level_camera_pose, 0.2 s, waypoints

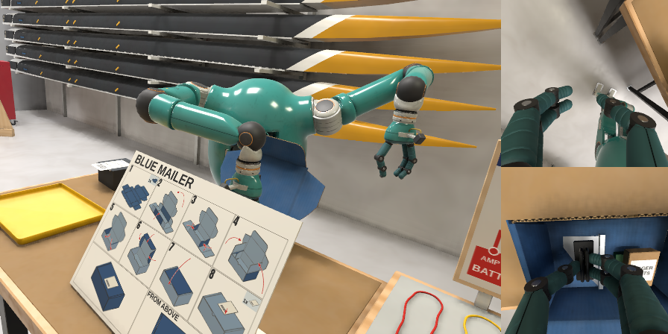R 19 398 773, 0 100 0, -74 0 68, 9, tips 0 -13 145, 12 13 146, -12 12 146. L 436 257 917, 1 100 1, -97 1 -22, 35, tips 0 27 146, 12 -26 146, -12 -26 147. Base. Camera 465, 3 29 96, 99 -10 0
R505599443500600500426500568009t500500500i500500500m500500500 L609564479501600501403501478035t500500500i500500500m500500500 B500500500

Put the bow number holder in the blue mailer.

R504607443501600500426501568000t500504499i500498500m500497499 L609564479500600501402501478035
